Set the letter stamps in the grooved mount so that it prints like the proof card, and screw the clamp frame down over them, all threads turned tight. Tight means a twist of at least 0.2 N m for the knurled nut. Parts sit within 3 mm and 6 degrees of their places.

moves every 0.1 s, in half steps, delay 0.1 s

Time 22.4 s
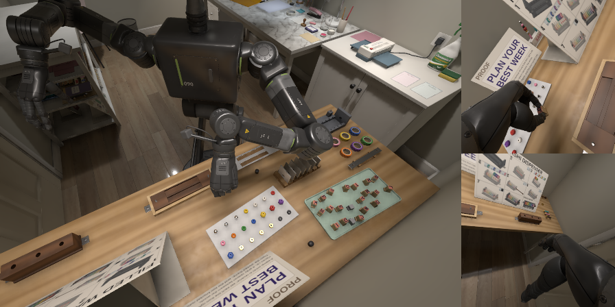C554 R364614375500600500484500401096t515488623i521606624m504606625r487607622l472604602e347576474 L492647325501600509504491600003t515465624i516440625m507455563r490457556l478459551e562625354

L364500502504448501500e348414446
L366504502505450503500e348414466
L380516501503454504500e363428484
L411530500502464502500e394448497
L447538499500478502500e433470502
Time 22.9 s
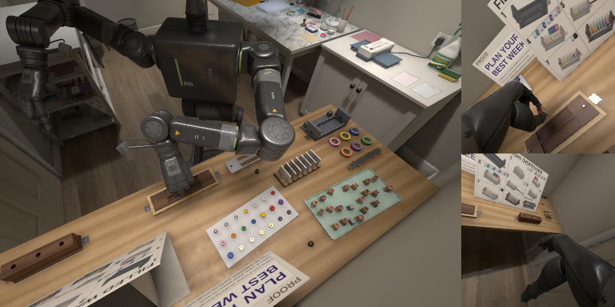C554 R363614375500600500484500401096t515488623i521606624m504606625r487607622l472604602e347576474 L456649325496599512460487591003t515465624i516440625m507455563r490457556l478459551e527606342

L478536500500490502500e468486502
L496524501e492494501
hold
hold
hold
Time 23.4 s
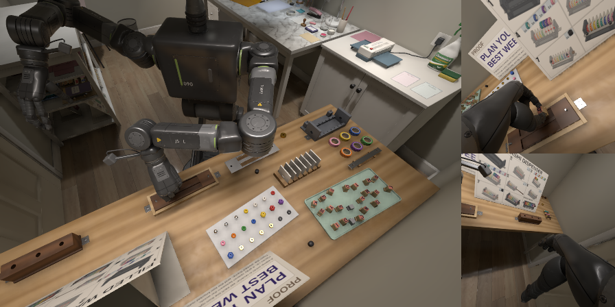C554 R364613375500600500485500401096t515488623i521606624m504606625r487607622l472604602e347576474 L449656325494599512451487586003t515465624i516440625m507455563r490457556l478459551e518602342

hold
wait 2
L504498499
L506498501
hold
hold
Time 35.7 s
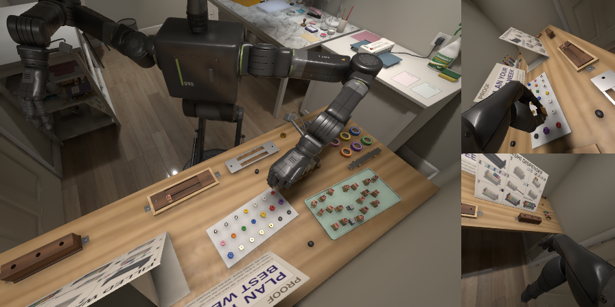C554 R364613375500600500485500401096t515488623i521606624m504606625r487607622l472604602e347576474 L536647331490599492579513560003t515466624i516441625m507455563r490457556l478458551e609599408

L358502489499582504500e434454347
L358500489501582504500e414462347
L358500489501582506500e394480350
L360500489501582506500e379502359
L360500490501582506500e361514368
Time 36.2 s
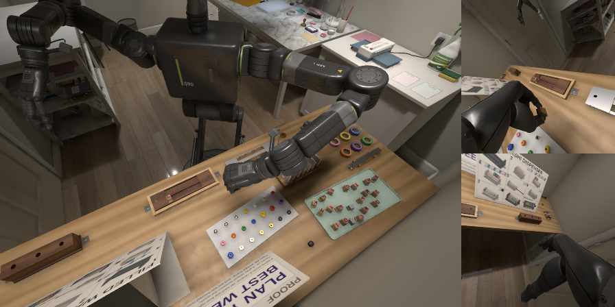C554 R364614375500600500485500401096t515488623i521606624m504606625r487607622l472604602e347576474 L499647329484599502598516491003t515466624i516441625m507455563r490457556l478458551e592589372

L360500490501582504500e340520380
L358500491501582504500e321526396
L358504491501582504500e302540416
L362512492503580504500
L389524495502564502500
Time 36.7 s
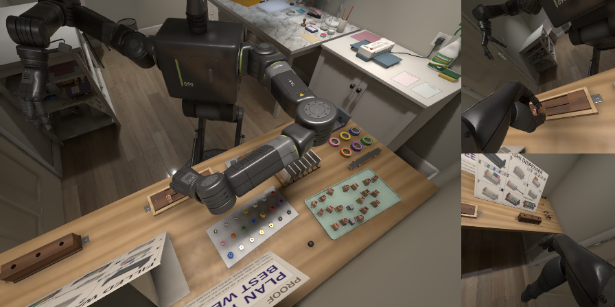C554 R364614375500600500484500401096t515488623i521606624m504606625r487607622l472604602e347576474 L466648327486598514570520431003t515466624i516441625m507455563r490457556l478458551e554595345

L424536497500544502500e360546490
L463540498498524500500e421542502
L490534500e468530504
L502518500e492512501
Le498502500
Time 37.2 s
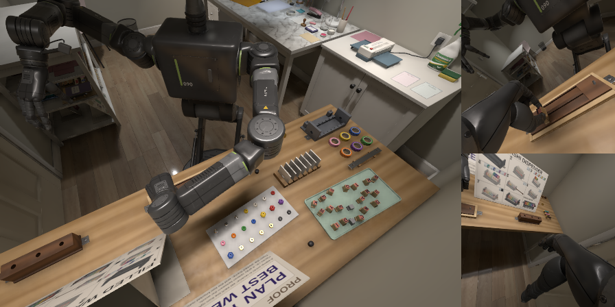C554 R364614375500600500485500401096t515488623i521606624m504606625r487607622l472604602e347576474 L452656326490598518548521415003t515466624i516441625m507455563r490457556l478458551e524605341

hold
hold
hold
hold
L504498501
L507498503
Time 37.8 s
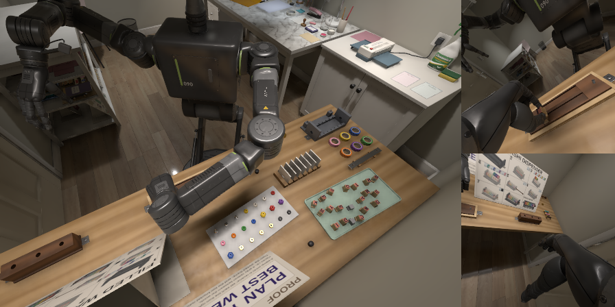C554 R363614375500600500485500401096t515488623i521606624m504606625r487607622l472604602e347576474 L452656326490598518549521415003t515466624i516441625m507455563r490457556l478458551e524605341

hold
hold
hold
L503510504500498502500
L501522506501496504500
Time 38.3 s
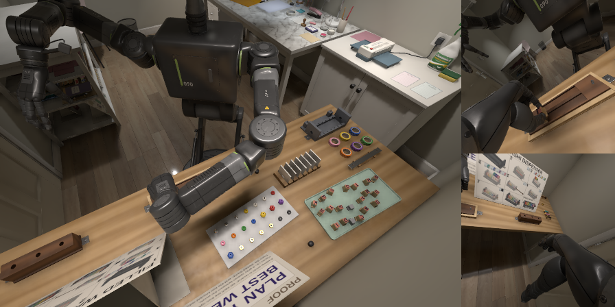C554 R364614375500600500485500401096t515488623i521606624m504606625r487607622l472604602e347576474 L452656326490598518549521415003t515466624i516441625m507455563r490457556l478458551e525605341

L503528506
L502522502
L500516500
L500510500
L500508500
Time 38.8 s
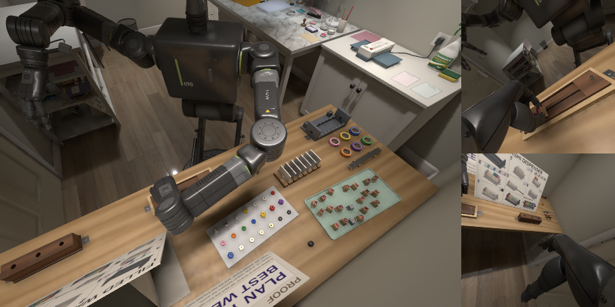C554 R364614375500600500485500401096t515488623i521606624m504606625r487607622l472604602e347576474 L452662327488598518550522416003t515466624i516441625m507455563r490457556l478458551e526608342

L502506500
L504506499
L502504500498500498500
L496504503484498491500
L491504508471500483500e501462496
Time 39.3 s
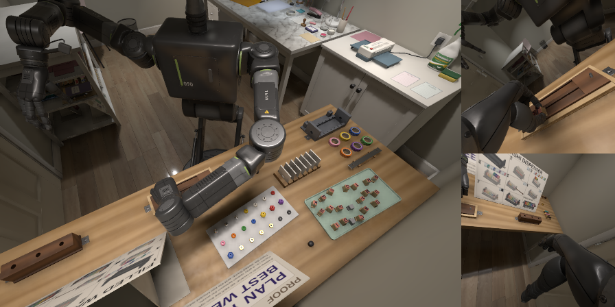C554 R364614375500600500485500401096t515488623i521606624m504606625r487607622l472604602e347576474 L452664327489598517550520416003t515466624i516441625m507455563r490457556l478458551e526609342

L494502509473500487500
hold
hold
hold
Lt502492498i501508497
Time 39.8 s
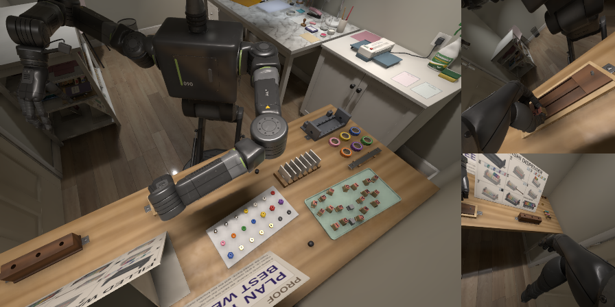C554 R364614375500600500485500401096t515488623i521606624m504606625r487607622l472604602e347576474 L451665327496600503551505414003t515466624i516441625m507455563r490457556l478458551e527604341

Lt500497499i500503499
Lt500501500i500499500
Lt500501500i500499500
Lt500502500i500498500
Lt500502500i500498500
Lt500502500i500498500
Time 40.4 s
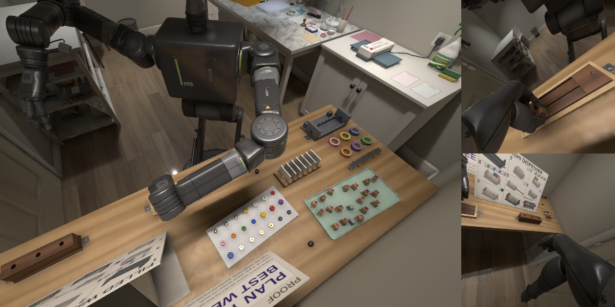C554 R364614375500600500485500401096t515488623i521606624m504606625r487607622l472604602e347576474 L451664327496600504551505414006t515468624i516439625m507455563r490457556l478458551e527604341

Li500498500m500500502r500501502l500501501
L502496500t500501500m500503504r500504504l501502505
L502486500t500501500i499499500m500501507r500501505l500501504
L502470500m500500504r500501503l501502504
L510446500500498500500m499500503r500499505l500501504
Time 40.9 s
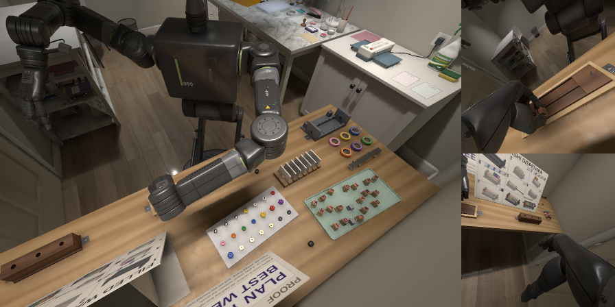C554 R364614375500600500485500401096t515488623i521606624m504606625r487607622l472604602e347576474 L451664327496600504551505414008t515470624i516436625m507457565r490459558l478460553e527604341

L525428502500494500500t500501500m499500502l501501504e530458497
L563424499500484500500l500500504e578452502
L602436500500474500500m500500502r500500502e620458511
L630462497500466500500m500500502e645472525
L638482500502464500500m500500502
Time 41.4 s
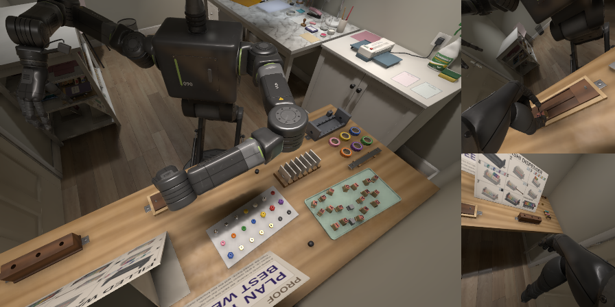C554 R363614375500600500485500401096t515488623i521606624m504606625r487607622l472604602e347576474 L461650327496600503559505419009t515471624i515436625m506457570r490459564l478461559e540595342

L640494499502462500500m500500502r500501501l501500500
L638498500502462500500m500500502e635498563
L640500499500462500500m500499502e627496573
L640498499500464500500e616498581
L640500499502464500500e602504583
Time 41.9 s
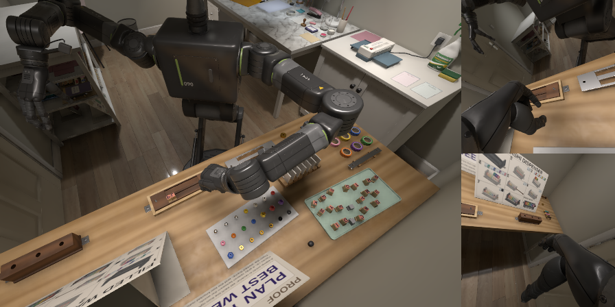C554 R364614375500600500485500401096t515488623i521606624m504606625r487607622l472604602e347576474 L494647327495600502581505441009t515471624i515436625m506458573r490460566l479461560e574593355

L640498497502464498500e593506589
L640500497502462498500e581508589
L642500497500462498500e574506594
L640500497500464500500e561506591
L638500498500464500500e550508585
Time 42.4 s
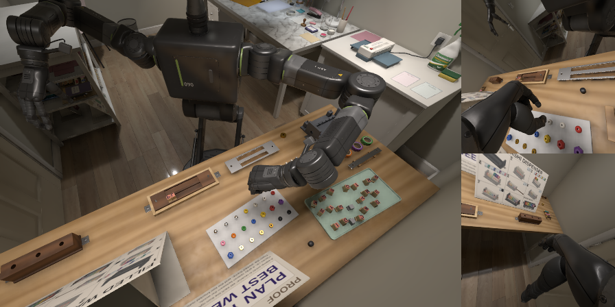C554 R364614375500600500485500401096t515488623i521606624m504606625r487607622l472604602e347576474 L527647326495600500595505469010t515471624i515436625m506457574r490460566l479461560e596595377

L638498498502462500500e541510580
L640500497502462500500e534510575
L638500498502464500500e526506568
L640500497500464498500
L637498496500464498500
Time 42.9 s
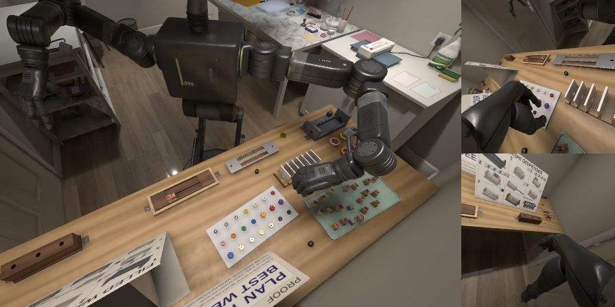C554 R364613375500600500485500401096t515488623i521606624m504606625r487607622l472604602e347576474 L561647326495600500600505499010t515471624i515436625m506457574r490460566l479461560e606597396

L637500496502462498500
L637500496502462500500
L635504496502462500500
L633516496500464498500
L624534498500466498500
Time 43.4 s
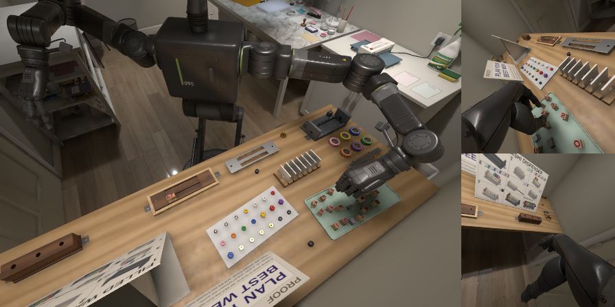C554 R364613375500600500485500401096t515488623i521606624m504606625r487607622l472604602e347575474 L590647326495600499596505526010t515471624i515436625m506457574r490460566l479461560e609598405

L595552497500474498500
L564562497500482498500
L530554495
L510538498
L500520498
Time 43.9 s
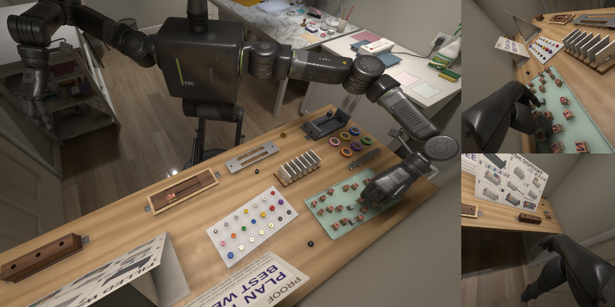C554 R364613375500600500485500401096t515488623i521606624m504606625r487607622l472604602e347575474 L614658326495600498588505547010t515471624i515436625m506457574r490460566l479461560e608599403

hold
hold
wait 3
L495498497
L493498495
hold
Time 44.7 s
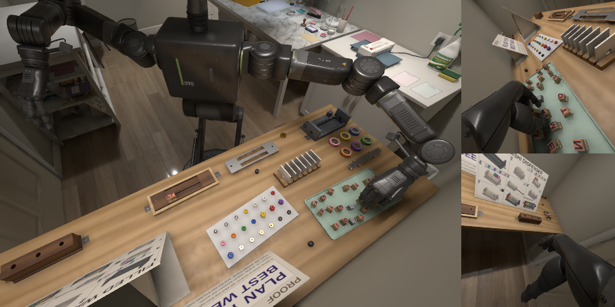C554 R364613375500600500485500401096t515488623i521606624m504606625r487607622l472604602e347575474 L615662326496600497588505547010t515471624i515436625m506457574r490460566l479461560e608599402

hold
hold
L498512498502498500500
L498522498
L498528498
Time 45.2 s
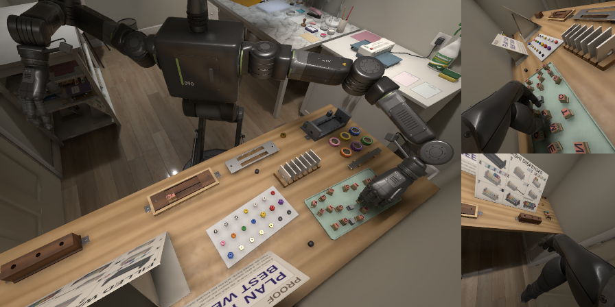C554 R364613375500600500485500401096t515488623i521606624m504606625r487607622l472604602e347575474 L614663325496600498588504548010t515471624i515436625m506457574r490460566l479461560e608599402

L497520496
L498512498
hold
hold
hold
Lt500496500i500505500
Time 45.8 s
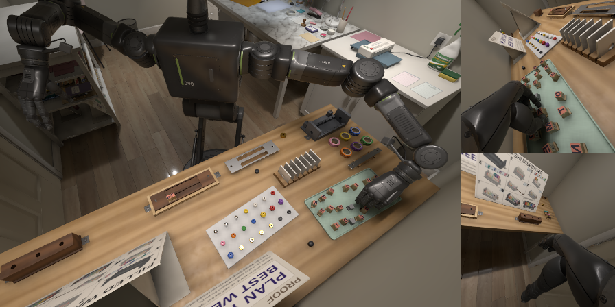C554 R364613375500600500485500401096t515488623i521606624m504606625r487607622l472604602e347575474 L614667325496600498588504548010t515471624i515436625m506457574r490460566l479461560e608600401

L500498498502500500500
Li501505500
Lt500497501i501506500
Lt500499500i500503499
Lt501495498i501507497m500500499r500500499l500500499
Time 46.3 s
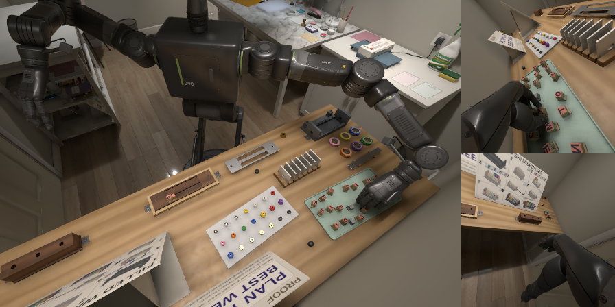C554 R364613375500600500485500401096t515488623i521606624m504606625r487607622l472604602e347575474 L614667325496600499588504548004t515468625i516441626m506457574r490460566l479461560e608600400

Lt501490496i501510496m500500497r500500497l500500497
Lt502488496l501500497
L498492498m500500497r500500497
L498480498t501489497m500500497r500500497l501499497
L496458499t501490497i502510497m500500497
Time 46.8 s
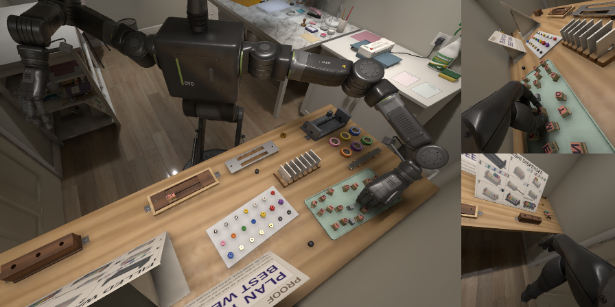C554 R364613375500600500485500401096t515488623i521606624m504606625r487607622l472604602e347575474 L614666325496600499588504548003t515467624i516442625m506456571r490460563l479461557e608600400

L491434497500498498500m500500497r500500497
L467420500500492498500m500500497r500500497l500500498
L433420500502480498500
L396436500502470498500m500500497r500499497l500500498
L374462500502464498500
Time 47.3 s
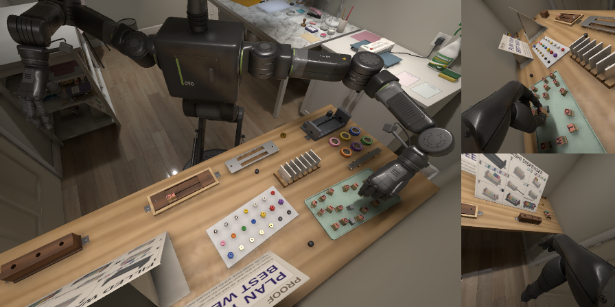C554 R364613375500600500485500401096t515488623i521606624m504606625r487607622l472604602e347575474 L607651325498600499583502555003t515467624i516442625m507456567r490460558l479460553e609598408

L364484502504462497500m500500497l500499498
L360496503504462499500
L360498501504462499500m500499498r499499499
L360498501502460500500
L362498500504460499500
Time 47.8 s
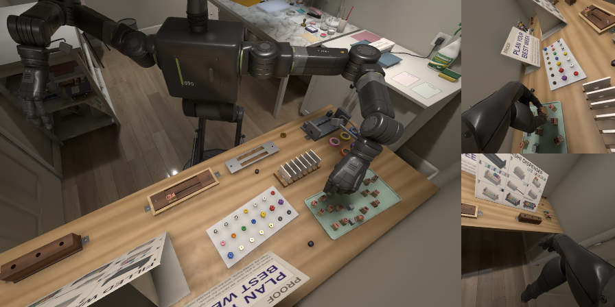C554 R364613375500600500485500401096t515488623i521606624m504606625r487607622l472604602e347575474 L578647326500600501565499576003t515467624i516442625m507456563r490459557l479459551e611596417

L362500502504460499500r500498499l500499500
L362500500504462499500
L364500500504460499500
L364498500504460499500e469508384
L364498500504460499500e452506368
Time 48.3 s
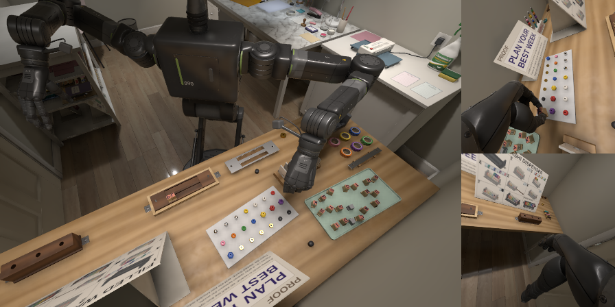C554 R364613375500600500485500401096t515488623i521606624m504606625r487607622l472604602e347575474 L542647327501600504535495594004t515467624i516442625m507455563r490457556l478458551e609598404

L366498500502460500500e434500357
L366500500504460501500
L364500500504460499500
L364498500504460499500
L364500500504460499500e355500372
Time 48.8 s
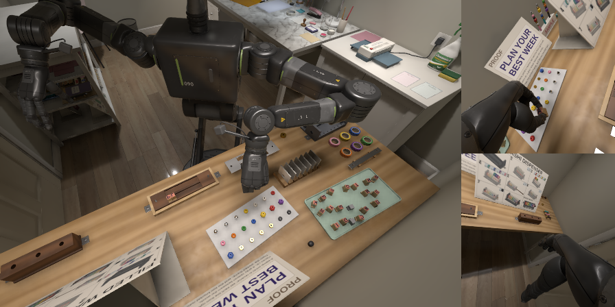C554 R364613375500600500485500401096t515488623i521606624m504606625r487607622l472604602e347576474 L513647327500600507507493600004t515467624i516442625m507455563r490457556l478458551e592599370

L364500502504460501500e346498391
L365498504504460501500e338496411
L365500504504462501500e333478430
L365502504504462501500e335452450
L369506503504462501500e338440470
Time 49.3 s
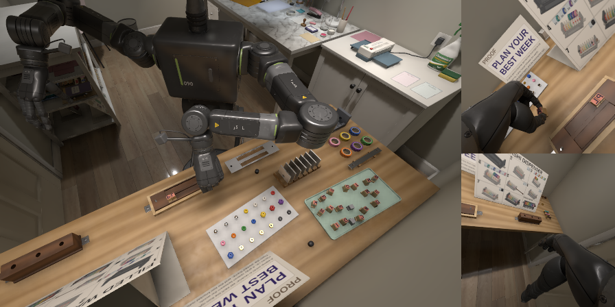C554 R364614375500600500484500401096t515488623i521606624m504606625r487607622l472604602e347575474 L477648328497599510471489595003t515467624i516442625m507455563r490457556l478458551e555598345

L385514502503466504500e359462487
L413532501502474502500e391498495
L447540501500484502500
L478538502
L496524501
